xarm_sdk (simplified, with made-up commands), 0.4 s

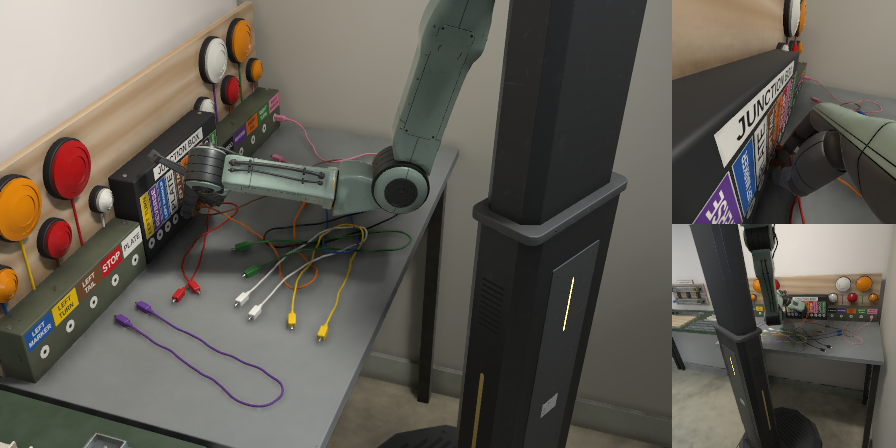R 556 254 55, 46 18 -87, 45 -89 6, 3, tips 19 42 148, 22 73 151, 8 54 76, -13 52 67. Base. Camera -669 941 880, 63 -56 -54, -67 -74 -1
arm.set_servo_cartesian([555.8, 253.9, 54.8, 176.1, -29.6, 28.8])
arm.set_gripper_position(19)
arm.move_thumb(18.7, 41.8, 148.0)
arm.move_index(21.7, 72.9, 150.8)
arm.move_middle(8.1, 53.9, 75.5)
arm.move_ring(-13.5, 52.0, 67.5)
base.move(0.0, 0.0, 0.0)

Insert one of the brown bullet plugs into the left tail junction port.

arm.set_servo_cartesian([549.4, 250.2, 68.1, 176.2, -29.7, 28.9])
arm.set_gripper_position(41)
arm.move_thumb(18.8, 38.2, 148.2)
arm.move_index(21.2, 75.2, 149.9)
arm.move_middle(8.1, 52.9, 80.6)
arm.move_ring(-13.5, 50.0, 71.5)
base.move(-0.2, 0.0, 0.0)
